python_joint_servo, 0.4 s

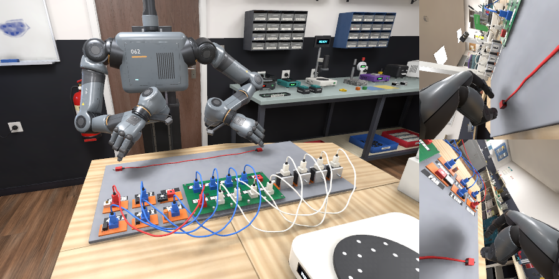R joints 15 18 -55 115 -38 -115 56, 452 -122 82, 8 -48 -87, 91 -31 26, 11, tips 17 28 124, 25 65 125, 6 44 74, -13 40 66. L joints -11 61 -40 131 -29 -101 64, 383 384 49, -3 71 -71, -91 -32 -28, 11, tips 16 -27 123, 25 -65 125, 6 -44 74, -13 -40 66. Torso joints 689. Base. Camera 1190 36 444, -90 17 -41, 19 98 -1
right.servo_j([0.269, 0.313, -0.968, 2.015, -0.658, -2.012, 0.970])
right.gripper.move(0.011)
right.move_thumb(0.017, 0.028, 0.124)
right.move_index(0.025, 0.065, 0.125)
right.move_middle(0.006, 0.044, 0.074)
right.move_ring(-0.013, 0.040, 0.066)
left.servo_j([-0.200, 1.061, -0.697, 2.280, -0.513, -1.754, 1.113])
left.gripper.move(0.011)
left.move_thumb(0.016, -0.027, 0.123)
left.move_index(0.025, -0.065, 0.125)
left.move_middle(0.006, -0.044, 0.074)
left.move_ring(-0.013, -0.040, 0.066)
torso.move(0.689)
base.move(0.000, 0.000, 0.000)

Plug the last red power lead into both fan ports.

right.servo_j([0.215, 0.316, -1.045, 1.932, -0.830, -1.968, 0.807])
right.move_thumb(0.016, 0.027, 0.124)
left.move_index(0.026, -0.065, 0.125)
